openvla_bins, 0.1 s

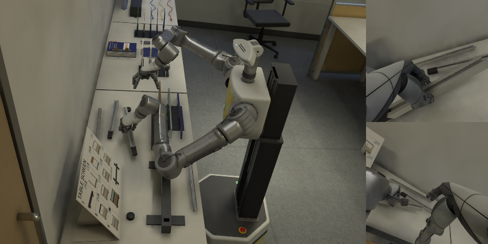R -192 -186 1903, -9 79 61, -100 -9 -3, 104, tips 9 -10 133, 26 112 135, 7 113 135, -11 44 71. L -289 39 1938, -6 58 81, 96 -19 21, 22, tips 15 -31 134, 25 -69 136, 8 -70 135, -11 -46 60. Base. Camera 1317, 9 -79 -61

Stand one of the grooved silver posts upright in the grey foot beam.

128 128 128 128 128 128 255 128 128 128 128 128 128 128 128 128 128 128 128 130 132 110 142 129 132 18 128 128 128 128 128 128 128 128 128 128 128 128 128 128 128
